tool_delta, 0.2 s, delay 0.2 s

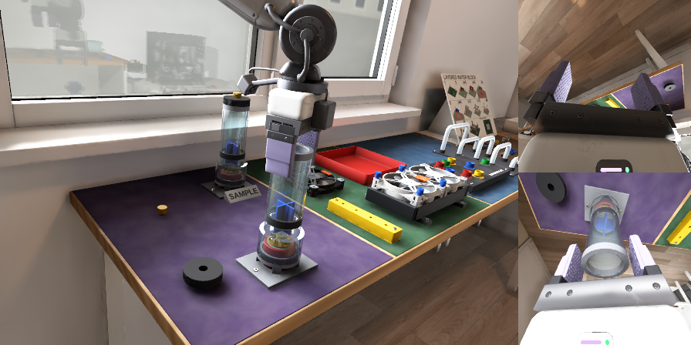R 67 175 525, 0 100 0, 51 0 86, 70. L 364 77 195, 0 100 0, -100 0 10, 94. Base. Camera 360, 4 36 93, 99 -10 0

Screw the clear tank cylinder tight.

R500501500500500493483 L500500500 B500500500
